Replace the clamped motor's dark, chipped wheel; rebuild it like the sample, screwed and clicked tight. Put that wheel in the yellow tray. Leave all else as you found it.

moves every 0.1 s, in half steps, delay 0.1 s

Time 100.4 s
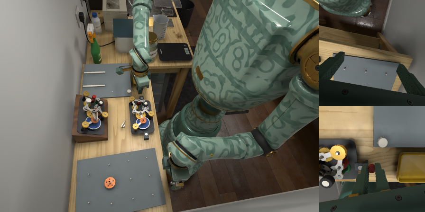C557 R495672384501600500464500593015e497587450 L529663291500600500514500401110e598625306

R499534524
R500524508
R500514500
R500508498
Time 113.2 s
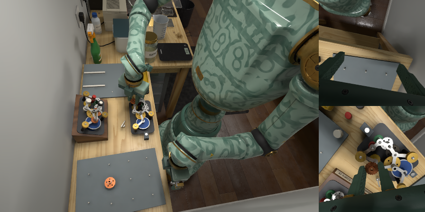C557 R488662364500600499587500451026e497591432 L529663291500600500514500401110e598625306

R442516598500560500500
R445522597500560500500
R445530595500562500500
R448542589502562500500
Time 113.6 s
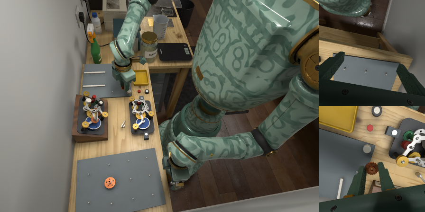C557 R477666385500600499557499418026e499590448 L529663291500600500514500401110e598625306

R452552580502560500500e514506530
R467558556500560500500e514512511
R481554531500558502500
R494538511500536502500
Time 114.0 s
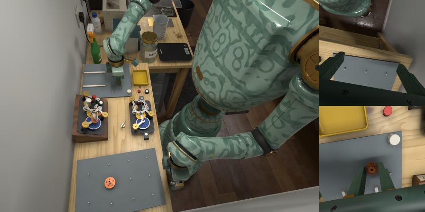C557 R468677399500600500516500401026e502591455 L529663291500600500514500401110e598625306

R500522502
R500512500500502500500
R502508500
hold
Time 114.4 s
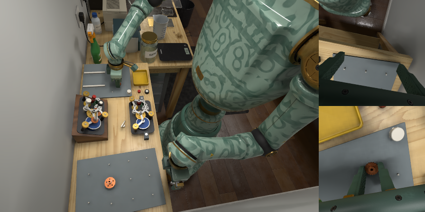C557 R467682400500600500505500400026e503594453 L529663291500600500514500401110e598625305

R502504498
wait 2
R500502500
R500498500498498500510
hold
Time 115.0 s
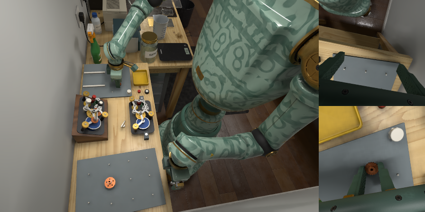C557 R468682400500600501505501400026e503594453 L529663291500600500514500401110e598625305

R500498500500500500500
hold
hold
R502488500
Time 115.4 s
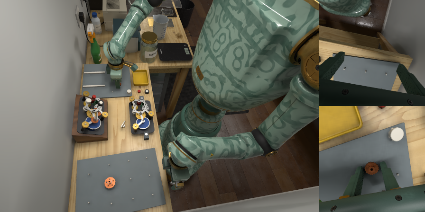C557 R468682400500600500505500400036e503594453 L529663291500600500514500401110e598625305

R503474497500500500495
R511454476500506500500
R522442447500514500500
R531444423500518500500
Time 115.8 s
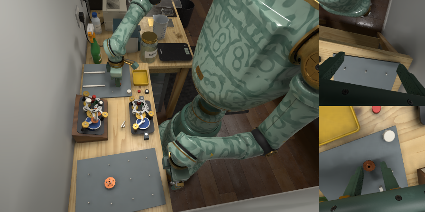C557 R469675396500600500502500400036e502592454 L529663291500600500514500401110e598625305

R538456408500518500500
R539464402500518500500
R542470399498518500500
R542474399498518500500
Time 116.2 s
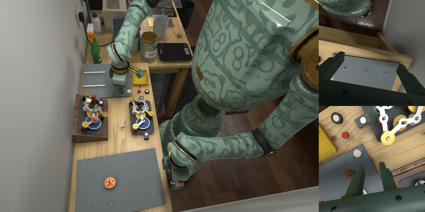C557 R477666377500600500489500401031e499591445 L529663291500600500514500401110e598625305

R542480399500518500500
R543484397500518500500
R545486397498516500500
R545490397498518500500
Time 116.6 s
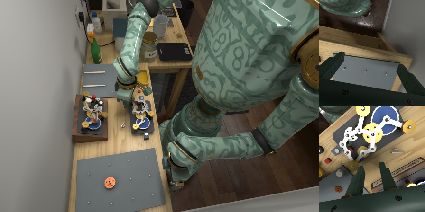C557 R485662356500600500476500403031e498592427 L529663291500600500514500401110e598625305

R541496402500518500500
R534508419500518500500
R525516442498516500500
R513512470498510500500
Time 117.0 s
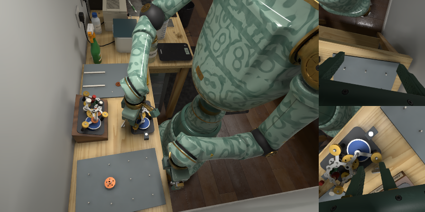C557 R492662339500600501465501406031e503592408 L529663291500600500514500401110e598625305

hold
hold
hold
R502508500
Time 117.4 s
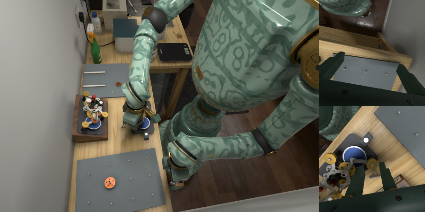C557 R494664335500600500461500408031e505593404 L529663291500600500514500401110e598625305

R502516500
R502520500
R500518500
R500512500
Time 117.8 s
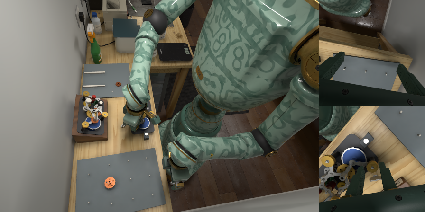C557 R494667335500600500461500408031e506594404 L529663291500600500514500401110e598625305

R502508500
hold
R500502500500500500482
R500500500
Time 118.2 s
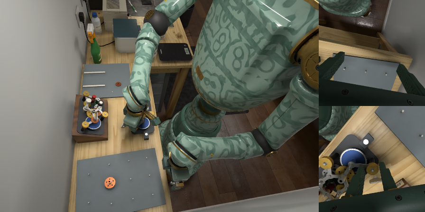C557 R494669335500600500461500408029e507595403 L529663291500600500514500401110e598625305

hold
hold
R502500502500492500500e494494499
R502500502500450500500
R502500502502404500500
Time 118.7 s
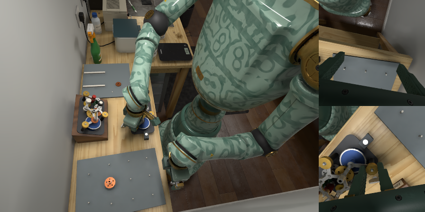C557 R494669334500600500461500408024e507594403 L529663291500600500514500401110e598625305

R502500502502380502500
R502500502502374502500
R502500502502374500500
R502500500502374500500
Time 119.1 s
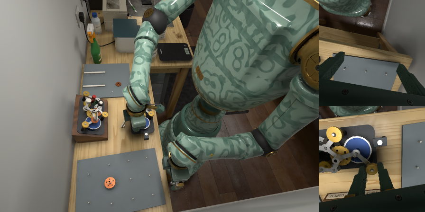C557 R494669334500600499537500407024e506593403 L529663291500600500514500401110e598625305

R502500500502374502500
R502500500502376502500
R502500500502376502500
R502500500502376502500
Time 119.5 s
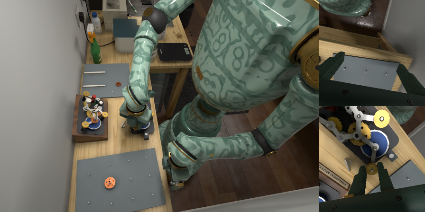C557 R494669334500600499596499472024e505592403 L529663291500600500514500401110e598625305

R502500500502374502500e493490496
R502500500502374502500
R502500500500374502500
R502500500500376502500
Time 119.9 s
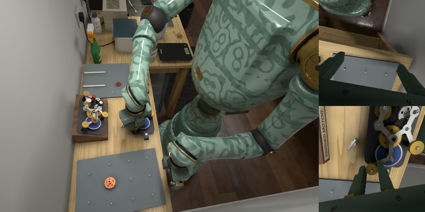C557 R494669335501600500588500548024e504591402 L529663291500600500514500401110e598625306

R504500501500376502500
R504500501500374502500
R504500501500374502500
R504500501500376500500
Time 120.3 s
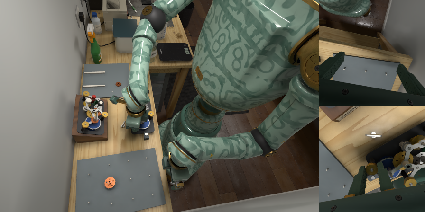C557 R494668334500600500517500599024e504590402 L529663291500600500514500401110e598625306

R504498501500374500500
R504498501500374500500
R504498501502374502500e497492497
R504498501502384502500
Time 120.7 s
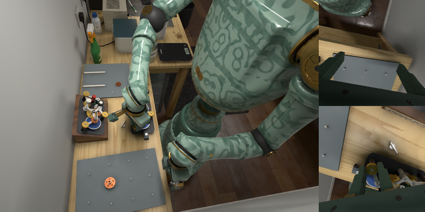C557 R494668334500600500425500566024e504590402 L529663291500600500514500401110e598625306

R504498501500426500500
R504500501500472500500
R503500503500494500500
hold
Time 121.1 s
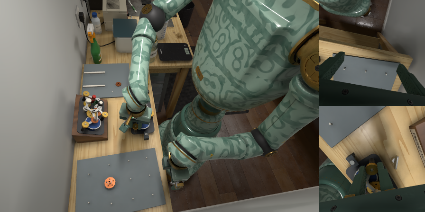C557 R494668334500600500401500517024e503589402 L529663291500600500514500401110e598625306

hold
R502498500500500500500
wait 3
R500500500500500500500
hold
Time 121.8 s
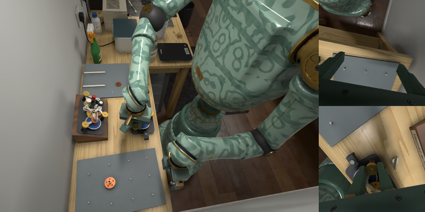C557 R494668334500600500401500516024e503589402 L529663291500600500514500401110e598625306

hold
hold
R502500500500500500510
R502500500500502500507
R502500502500512500500
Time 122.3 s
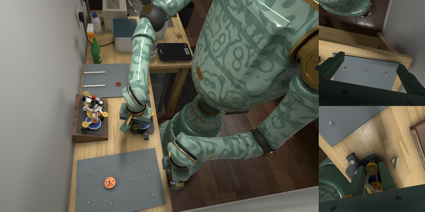C557 R494668334500600500401500516034e503589402 L529663291500600500514500401110e598625306

R502498502500554500500
R502498500500596498500
R502498500500618498500
R500500500500624500500
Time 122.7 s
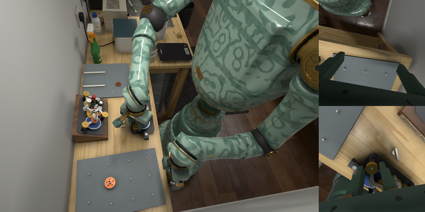C557 R494668335500600500419500559031e503590402 L529663291500600500514500401110e598625306

R500500500500626500500
R500500500500624500500e498498500
R500498500500624500500
R500498500498624500500
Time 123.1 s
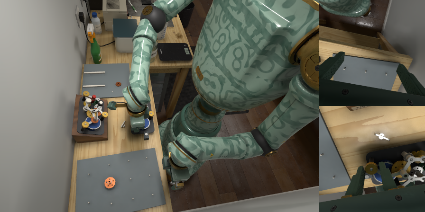C557 R494669335500600500484500599031e504591402 L529663291500600500514500401110e598625306

R500498500498624498500
R500500500500624498500
R500500500500624498500
R502500500500624500500e502500500
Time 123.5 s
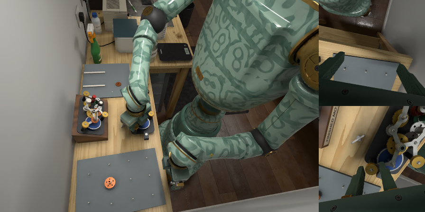C557 R494668334500600500575500566031e504591403 L529663291500600500514500401110e598625306

R502500502500624500500
R500498500498624500500
R500500500498624498500
R500498500500624498500
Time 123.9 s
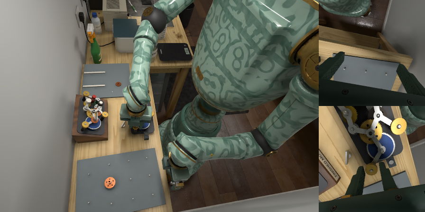C557 R494668335500600500599500483031e505592403 L529663291500600500514500401110e598625306

R500498500500624498500e500500498
R500500500500624500500
R500500500500624500500
R502500500498624500500
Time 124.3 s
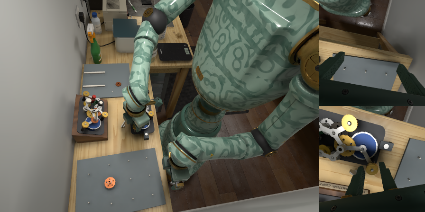C557 R494668335500600500548500412031e505593403 L529663291500600500514500401110e598625306

R502500500498624500500
R500500502500616500500
R500498500500576500500e500498500
R500498500500522500482
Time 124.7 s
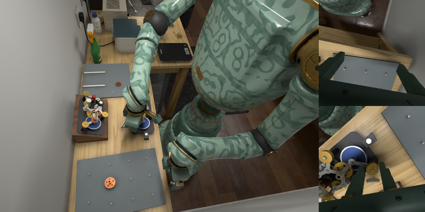C557 R494668335500600500467500406031e507594403 L529663291500600500514500401110e598625306

R500498500500456500500
R500500502500406500500
R502500502500380500500
R502500502500376502500
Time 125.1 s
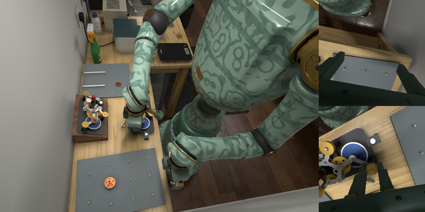C557 R494668334500600500505500400023e506594403 L529663291500600500514500401110e598625306

R502500500500374502500
R502498500502374502500
R502498500502376500500
R502498500502374502500
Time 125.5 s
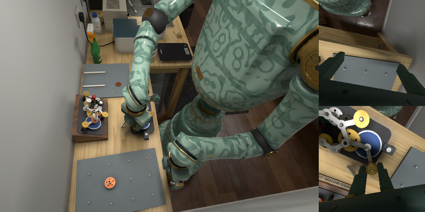C557 R494668334500600499574500433023e505593403 L529663291500600500514500401110e598625306

R502500500502374502500
R502498500502374502500e495490497
R502498500502376502500
R502498500502376502500
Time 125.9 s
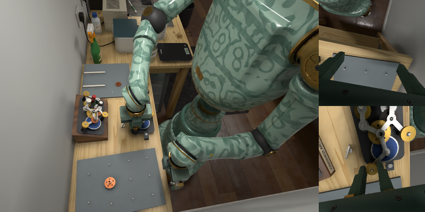C557 R494668335500600500596500528023e505592403 L529663291500600500514500401110e598625306

R502498500500376502500
R502498500500374502500
R504498501500374502500
R504498501500376502500
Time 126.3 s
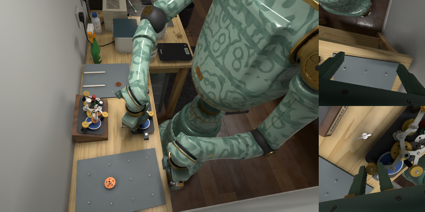C557 R494668334500600500538500592023e504591402 L529663291500600500514500401110e598625306

R504498501500376500500
R504498501500374500500
R504498501500374500500e494492499
R504498501502374502500
